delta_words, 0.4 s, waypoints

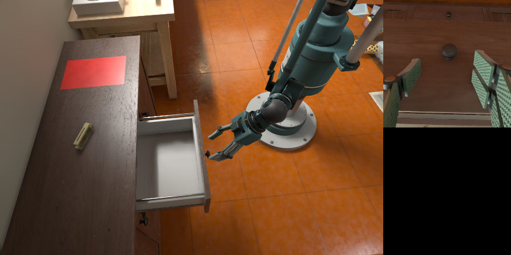R 79 896 459, -64 77 -6, 10 1 -100, 90. Camera 1617, -2 85 53, 100 2 0

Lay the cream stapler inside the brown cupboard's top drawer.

R left 7 up 120 away 2 ccw 2
